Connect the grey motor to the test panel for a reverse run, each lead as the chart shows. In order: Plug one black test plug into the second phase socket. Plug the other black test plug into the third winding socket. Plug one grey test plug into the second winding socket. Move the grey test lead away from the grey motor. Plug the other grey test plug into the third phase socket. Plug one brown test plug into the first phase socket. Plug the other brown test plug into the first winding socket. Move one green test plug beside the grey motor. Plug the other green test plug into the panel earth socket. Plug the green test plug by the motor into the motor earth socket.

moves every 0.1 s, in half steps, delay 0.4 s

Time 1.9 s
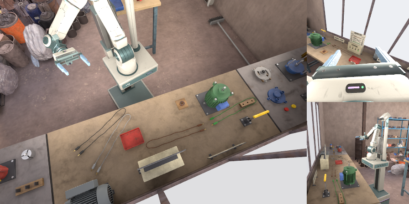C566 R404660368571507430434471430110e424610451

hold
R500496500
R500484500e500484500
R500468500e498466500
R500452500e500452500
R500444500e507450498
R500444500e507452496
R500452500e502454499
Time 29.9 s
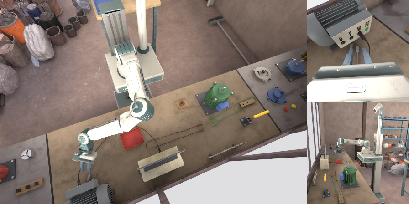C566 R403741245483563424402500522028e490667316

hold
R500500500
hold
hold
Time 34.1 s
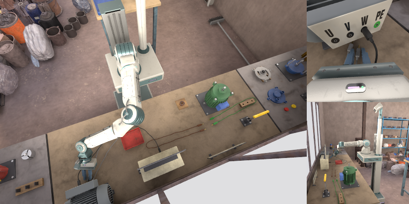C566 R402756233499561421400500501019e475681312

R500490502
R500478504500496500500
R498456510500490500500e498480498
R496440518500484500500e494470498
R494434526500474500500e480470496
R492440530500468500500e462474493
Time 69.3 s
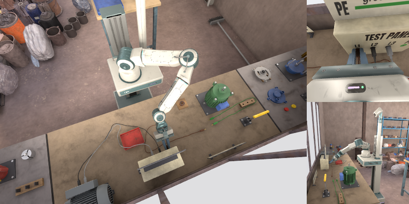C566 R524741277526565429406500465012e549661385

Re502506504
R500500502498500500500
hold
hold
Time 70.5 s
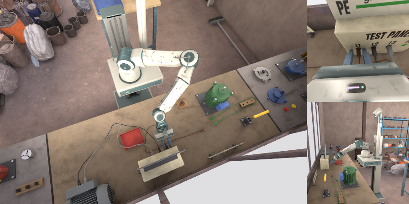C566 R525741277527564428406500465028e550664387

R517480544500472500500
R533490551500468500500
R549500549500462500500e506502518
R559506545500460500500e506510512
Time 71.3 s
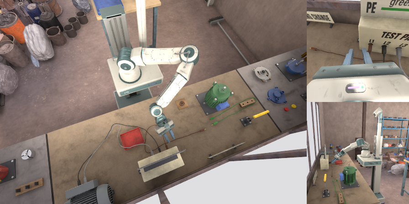C566 R532736290546564438420499440028e550660391

R568508533502460500500e502510498
R568508531502460500500e502512496
R568508529500460498500e502514492
R568510527500460498500e502516490
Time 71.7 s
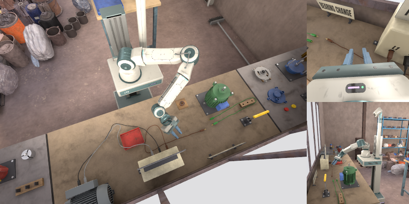C566 R545738297562563453440500420028e551662392

R568508525500460500500e502516490
R568508523500460500500e502518488
R568508521500460500500e502516488
R568508519500460500500e500520480
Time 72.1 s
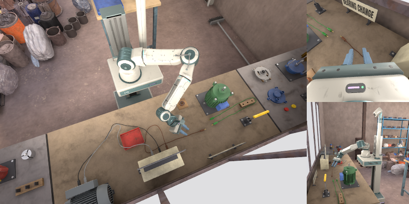C566 R559740304572563472464500407028e552664392

R568508515500460500500e500524478
R566510511502462498500e498526470
R560512505502464498500e497528464
R550518501500466500500
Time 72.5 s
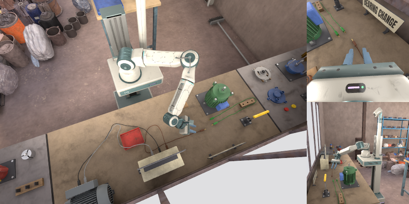C566 R573742308577564493491499400028e552668390

R536520501500470500500
R520520502500480500500
R510512502500490498500
hold
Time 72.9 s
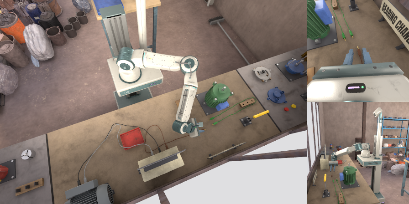C566 R586744310576563514518500402028e552673384

hold
R498500500500500500500
hold
hold
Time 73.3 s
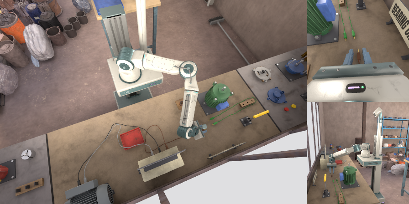C566 R590747310574563523530500405028e551677379

hold
R500506498500500500489
R500514498
R500524498500498500500e500522494
R500530500
R500532500
R498526500
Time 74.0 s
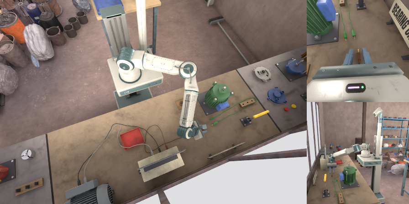C566 R590748310574563523530500405026e551677378

R498516500
R500510500
hold
hold
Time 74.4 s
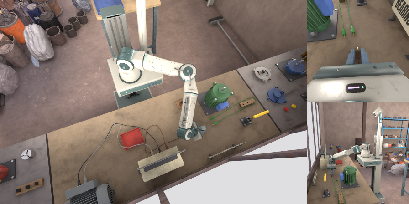C566 R590753310574563524531500405017e551681377

hold
hold
hold
R500500500500500500483
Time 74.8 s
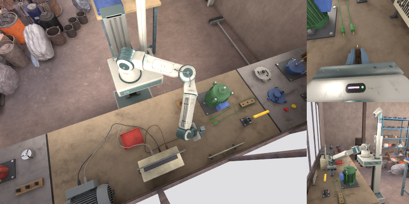C566 R590756310574563524531500405017e551683377

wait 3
R498494498
R496484498500504500500
R488466496500508500500e504482516
R474450496500514500500
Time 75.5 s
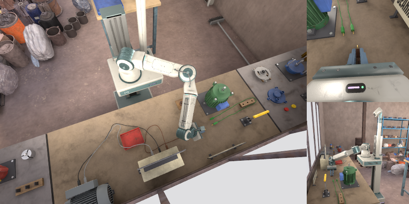C566 R590756310574563524531500405012e551682377

R450442491500518500500
R424444487500522500500e498450514
R404452483500524500500e496460506
R392462478500526500500e492470492
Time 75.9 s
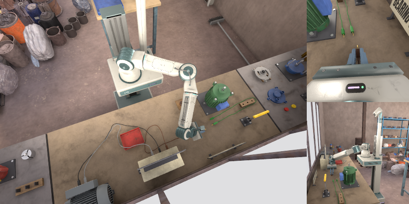C566 R588751309575563521527500404012e551680378

R388468474500526500500e488468480
R384476468500524500500e477454458
R384478466502524500500e473454450
R383482464502524500500
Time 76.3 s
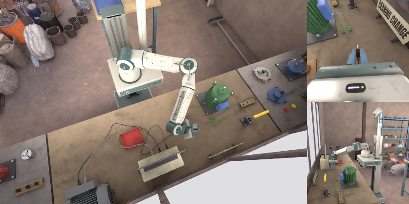C566 R572741307577563509512500401012e551672381

R383484464500526502500e461460439
R383486462500526502500
R383486462500526500500
R383488462500524500500e447466431
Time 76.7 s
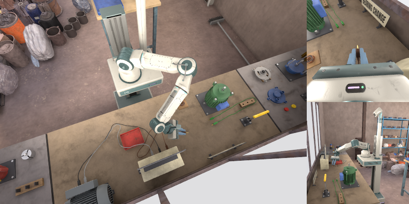C566 R549736301578563495494500400012e547664374

R385488460500524500500e443470431
R383488458500526500500e445484435
R385492458500526500500e449500437
R385492458500526502500e445498439
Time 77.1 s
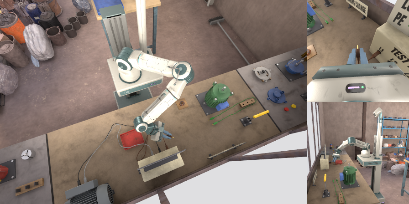C566 R525733293576563481476500403012e539657361

R383494458500526502500e425480437
R383496456500526500500e421480439
R383494454500526500500e427494443
R383498454502526500500e435510447
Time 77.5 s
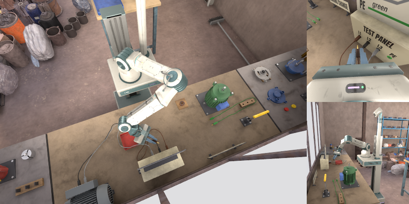C566 R502731285571563468459500409012e527653348

R385498454500526500500e433514449
R383500454500526500500e431516451
R383500454500526502500e431514457
R383502452500526502500e429520459
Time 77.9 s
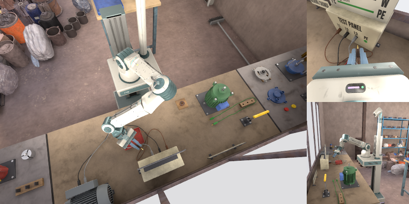C566 R478730276564563456444500417012e513650335

R385504452498526500500e429520463
R385506450498526500500e427522465
R385510450500526500500e426524469
R387512448500526500500e426530471
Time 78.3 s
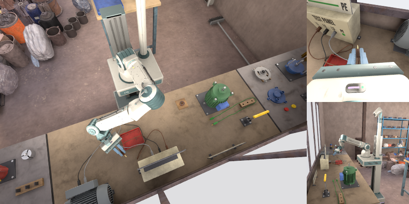C566 R454730267555563446430500429012e499653325

R391518446500526502500e430532475
R399522444500524502500e434532479
R417526447500522500500e446530485
R441526453498520500500e464528489
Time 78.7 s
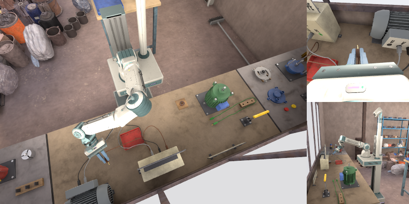C566 R431732257545563437419501442012e484658318

R469522464498518502500
R492516474500514502500
R502512484500510500500
R504508490
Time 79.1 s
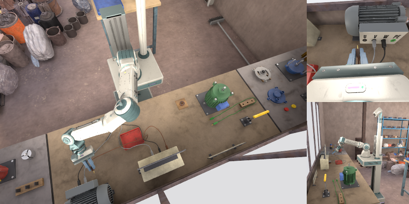C566 R412736247535563431410501456012e470664314

R502506494500502500500
hold
R500500500
hold
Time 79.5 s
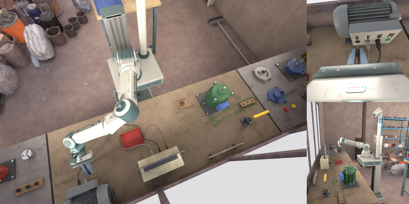C566 R410739242528563428407500464012e469667313

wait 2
R502498496
R502498494
R504498492
R504500492500502502500
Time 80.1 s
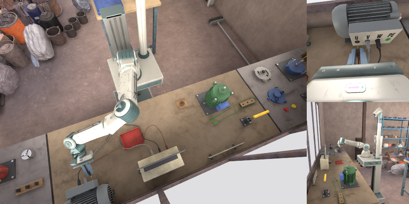C566 R410740241528563428407500464012e469667313

R504500488
R504500486
R506500484
R508500482e502508498
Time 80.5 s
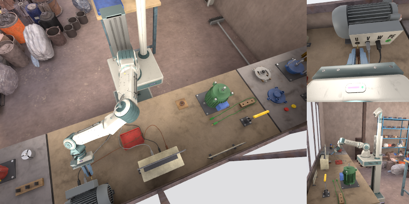C566 R410740240528563428407500464012e469667313

R508498478500500500500e502510498
R508498476e500508498
R508498478e500506498
R510498476
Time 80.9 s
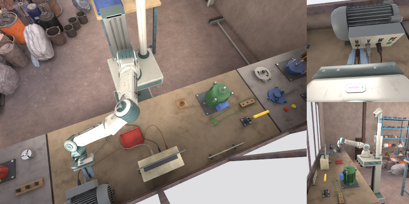C566 R411740237527563428406500465012e470668313

R508498478
hold
hold
R504498488
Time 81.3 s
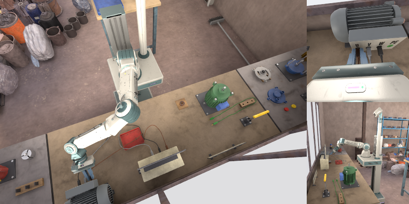C566 R412740235527565429406500465012e470669313

R502498492
R502498496
R500498500
R500498500
R498498502
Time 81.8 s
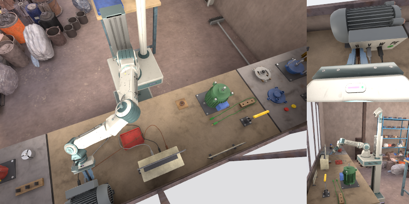C566 R412740235527565429406500465012e470669313

hold
hold
R500498500500500500516
hold
hold
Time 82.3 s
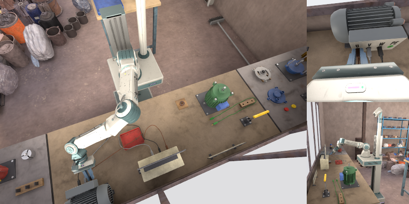C566 R412740235527564428406500465012e471669313

hold
R500496504500498500500
R500488510500496500500
R506478522500490500500
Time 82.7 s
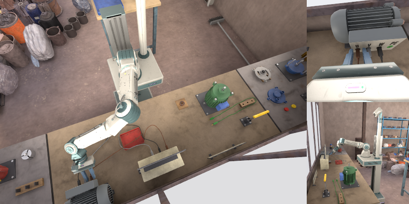C566 R412739235527564428406500465028e470668313

R521472534500484500500e512480506
R549470543500480498500e530474510
R579476547500476500500e548472515
R599484547500474500500e562472519
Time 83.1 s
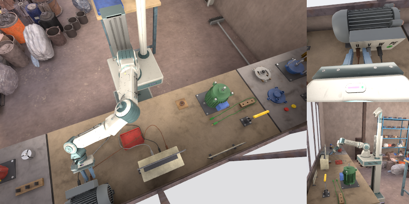C566 R412738236528564428407500463028e470668313

R609492550500474500500e568478521
R613496550500476498500e572478525
R613498552500474498500e574478529
R613500552500474500500e570482531
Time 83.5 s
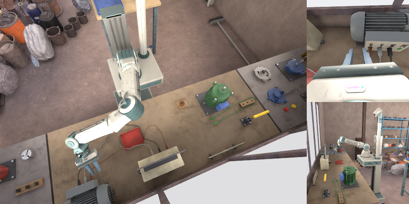C566 R423733245538564433413499450028e475663315

R609500552500474500500e568484533
R611500550500476500500e567484537
R611502552500476500500e565484539
R611502552502474500500e563484543
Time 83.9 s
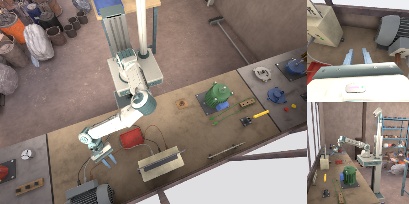C566 R446732255549563440423500436028e490658320

R611502552502474500500e561486545
R609502552500474498500e559488547
R611504552500476498500e559488549
R609504552500476500500e557488553
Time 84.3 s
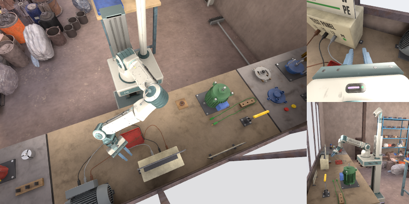C566 R469732265558563449435499424028e504655327

R611504552500474500500e555488555
R609504552500474500500e551492557
R609506552502476500500e549492559
R609506552500476500500e545492561
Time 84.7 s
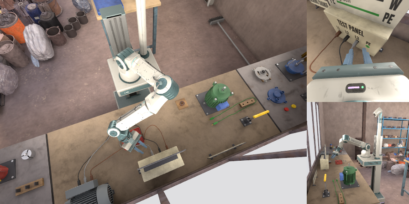C566 R491733275567563460449500414028e516652337

R609504552500474498500e543494559
R607506552500474498500e541498559
R607506552500476500500e535494559
R609506552500476500500e533496561
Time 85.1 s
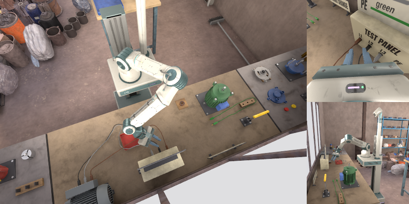C566 R513734285572563472464500407028e527650349

R609506554500476500500e531498558
R607508552500476500500e529502556
R607508552500474500500e525504550
R605508552500474500500e521508546
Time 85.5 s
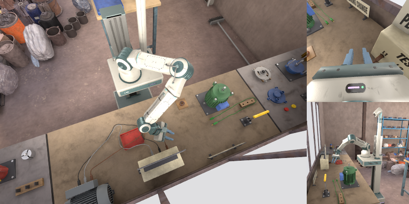C566 R535735296576563485481500402028e535649361

R605508552500476500500e519506544
R605510552500476498500e519512540
R607510552500476498500e519516536
R607512552500476500500e517518534
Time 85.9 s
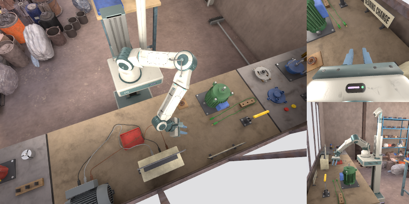C566 R557737306578563499499500400028e541649372

R607512554500476500500e516520530
R603514552500476500500e516526524
R603516550500476500500e516532518
R593522545500476500500e514536508
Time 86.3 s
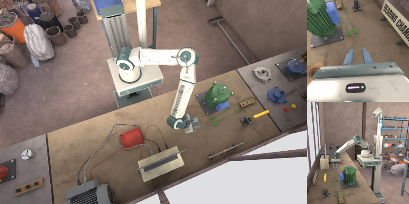C566 R579739316577563512516500401028e545651380

R577528541500476498500e512540496
R554526529500480498500e510538492
R530522516500484498500
R512514508500490500500
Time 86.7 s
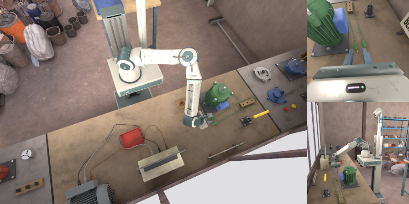C566 R600742327573563525532500405028e548656386

R504506502
hold
hold
R498500500
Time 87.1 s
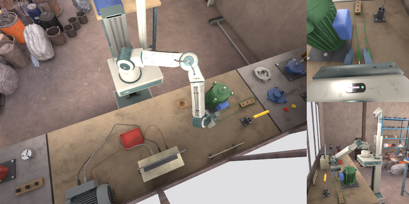C566 R610747332570563535545499411028e550664385

hold
hold
hold
R500506500500500500489
R500512498
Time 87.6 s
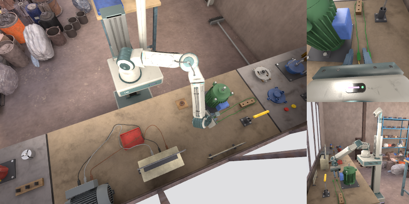C566 R611747332569563535546500411028e550665384

R500522498
R498528498500502500500
R498530500
R498524500
R500516500
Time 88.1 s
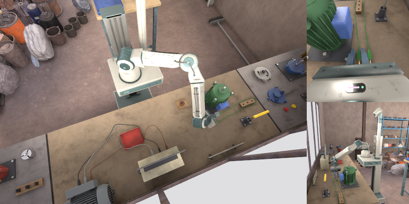C566 R611749332569563535546500411017e550665384

R500510500
Re502508500
hold
hold
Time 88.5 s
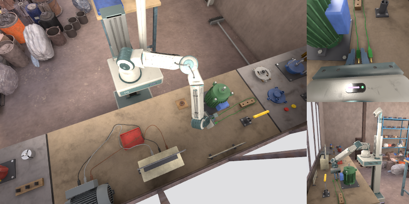C566 R610754332570563535545500411017e551668383

R500500500
hold
R500500500500500500483
hold
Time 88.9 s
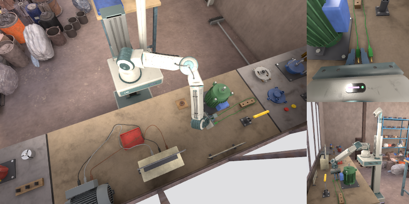C566 R611755332570563535545500411017e551670383

hold
hold
R500494500
R502486498
R506468498
